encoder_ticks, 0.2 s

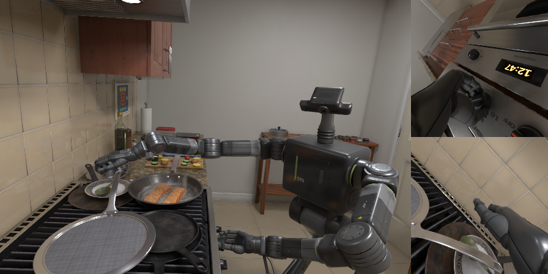R joints 90 33 -64 46 36 -52 34, 783 -402 1030, 36 -20 -91, 88 -25 40, 0, tips 65 95 79, 23 81 105, 5 84 111, -13 79 106, -32 69 91. L joints 81 20 -123 104 -48 -31 11, 455 -107 802, 85 -53 0, 46 74 48, 30, tips 13 -25 124, 20 -71 125, 4 -70 125, -12 -64 122, -28 -66 109. Torso joints 242. Base. Camera 993 549 1417, -55 -81 -22, -83 55 6
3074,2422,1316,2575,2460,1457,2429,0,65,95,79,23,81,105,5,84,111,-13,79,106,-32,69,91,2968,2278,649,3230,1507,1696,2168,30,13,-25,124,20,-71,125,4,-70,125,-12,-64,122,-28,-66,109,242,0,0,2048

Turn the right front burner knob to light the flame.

3074,2422,1316,2574,2461,1457,2429,0,65,95,79,23,81,105,5,84,112,-13,79,106,-32,69,91,2969,2272,648,3227,1512,1694,2164,15,15,-67,105,20,-44,116,5,-55,119,-12,-64,122,-28,-66,109,242,0,0,2048
